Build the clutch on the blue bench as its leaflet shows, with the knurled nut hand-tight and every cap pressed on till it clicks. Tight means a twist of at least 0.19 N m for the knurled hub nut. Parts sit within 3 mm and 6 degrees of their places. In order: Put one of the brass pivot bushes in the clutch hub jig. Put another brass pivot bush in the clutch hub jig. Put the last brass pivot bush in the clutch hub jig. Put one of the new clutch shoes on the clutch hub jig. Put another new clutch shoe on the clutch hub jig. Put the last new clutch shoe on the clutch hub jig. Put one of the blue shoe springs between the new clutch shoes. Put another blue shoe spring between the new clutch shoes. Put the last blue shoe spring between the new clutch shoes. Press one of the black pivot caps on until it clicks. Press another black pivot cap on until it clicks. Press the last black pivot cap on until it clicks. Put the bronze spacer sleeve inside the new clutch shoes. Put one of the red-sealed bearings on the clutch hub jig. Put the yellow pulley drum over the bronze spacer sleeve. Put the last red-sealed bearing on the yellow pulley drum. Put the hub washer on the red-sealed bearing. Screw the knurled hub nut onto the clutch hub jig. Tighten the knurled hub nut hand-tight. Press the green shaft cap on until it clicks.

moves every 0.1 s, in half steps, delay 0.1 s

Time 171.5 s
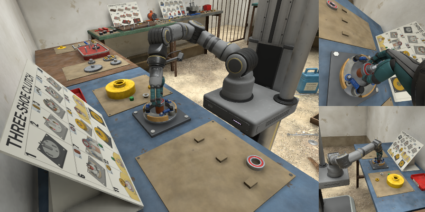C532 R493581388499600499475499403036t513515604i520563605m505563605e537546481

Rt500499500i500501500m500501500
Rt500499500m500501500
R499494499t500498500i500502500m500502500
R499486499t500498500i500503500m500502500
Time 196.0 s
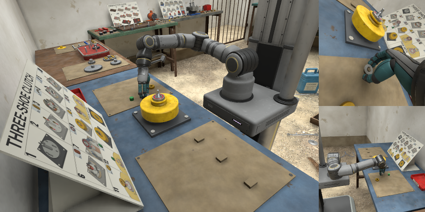C532 R478595427500600500475500403028t513518604i520559605m505560605e546561495

Rt500499500i500499500m500495500
Rm500495500
Rt500504499i500498499m500500499
Rt500510499i499495499m500499499
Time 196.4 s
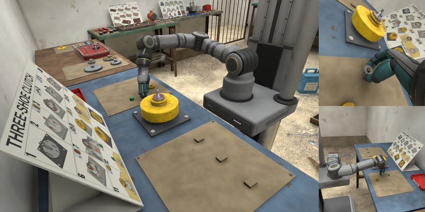C532 R478595426500600500475500403027t513518604i520557606m505557606e546561495

Rt500508499i500496499m500500499
Rm500498499
R499492499t501507499m500497499
R500468497i499495499m500495499
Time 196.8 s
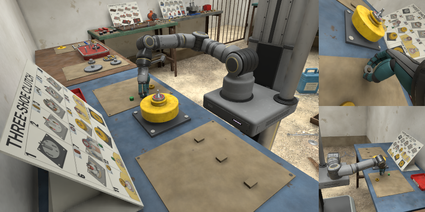C532 R478595427500600500475500403024t513520604i520556605m505558605e546561495

R503440491t501508498e491478489
R512418470e488468483
R523408444t501509498
R532410420i499495499
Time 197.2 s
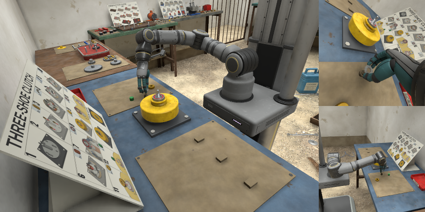C532 R479584424500600500475500403024t513520604i520556605m505557605e544556492

R537418406
R541428399
R543434394t501510498
R544444393e478454448
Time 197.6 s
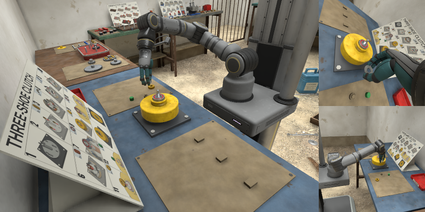C532 R484571409500600500475500403024t513520604i520556605m505557605e542548487

R543460394e478462448
R535490417e482478464
R523518444i499494498m500495498
R509526473t501511497
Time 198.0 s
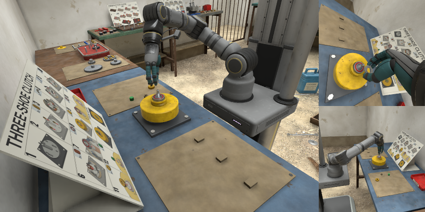C532 R492564391500600500475500403024t513520604i520556605m505557605e538541478

R504518490
Ri499495499
R499502501
hold
